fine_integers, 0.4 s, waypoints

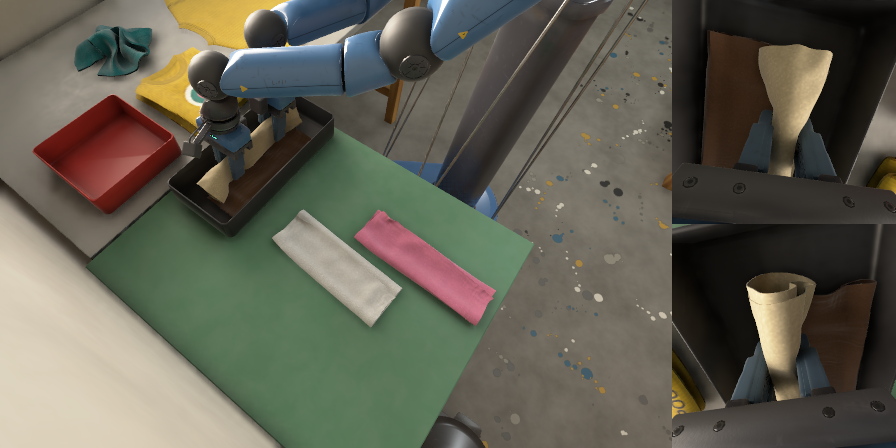R 474 -92 840, 11 6 -99, -48 88 0, 27. L 589 -31 840, 11 6 -99, 48 -88 0, 26. Base. Camera 600 497 1503, -21 -42 -88, -91 42 1
47414,-9233,84018,-7525,29283,507,2674,58931,-3093,84026,-30116,-7752,-1877,2595,0,0,0

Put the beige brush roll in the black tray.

48018,-10498,83178,-7538,29265,517,2387,59625,-4338,83175,-30122,-7777,-1897,2319,-2,12,2
